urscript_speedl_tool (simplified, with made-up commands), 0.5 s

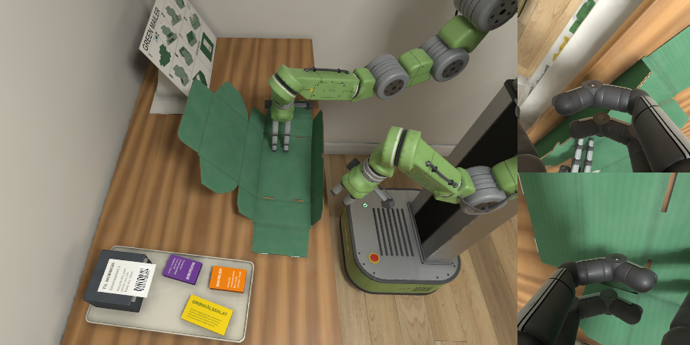R 70 835 758, 0 93 36, -2 36 -93, 66, tips 18 25 94, 18 107 125, -18 105 127, -18 22 98. L 211 785 437, -30 95 7, -75 -19 -64, 58, tips 18 -25 98, 18 -99 132, -18 -97 133, -18 -23 110. Base. Camera 867, 0 83 55, 100 0 0

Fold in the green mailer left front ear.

right: speedl(in_tool([0.000, 0.000, 0.000, 0.00, 0.00, 0.00]), a=5)
right: rq_move(151)
right: set_thumb([0.000, 0.000, 0.000])
right: set_index([0.000, 0.000, 0.000])
right: set_middle([0.000, 0.000, 0.000])
right: set_ring([0.000, 0.000, 0.000])
left: speedl(in_tool([0.122, 0.129, 0.014, -0.26, 0.57, -0.99]), a=5)
left: rq_move(126)
left: set_thumb([0.000, 0.002, -0.009])
left: set_index([0.000, -0.006, -0.006])
left: set_middle([0.000, -0.007, -0.008])
left: set_ring([0.000, 0.000, -0.014])
set_base([0.000, 0.000, 0.000])
